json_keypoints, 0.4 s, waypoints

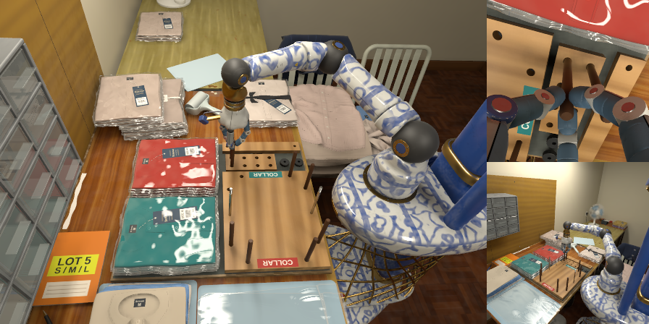R 522 -165 140, 0 0 -100, -31 -95 0, 7, tips 0 -12 146, 9 5 146, -11 6 146. Base. Camera 609 549 856, -12 -66 -74, -99 11 5
{"arm": {"points": [522.3, -165.4, 260.3, 526.5, -152.3, 140.3, 518.1, -178.0, 140.3], "thumb": [0.0, -11.6, 146.0], "index": [8.6, 4.9, 146.3], "middle": [-11.4, 6.3, 145.8]}, "base": [0.0, 0.0, 0.000]}

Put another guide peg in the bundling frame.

{"arm": {"points": [526.8, -137.2, 299.1, 530.0, -127.5, 179.1, 523.8, -146.5, 179.1], "thumb": [0.0, 0.1, 139.9], "index": [-6.5, -3.7, 136.4], "middle": [3.0, -1.4, 137.0]}}
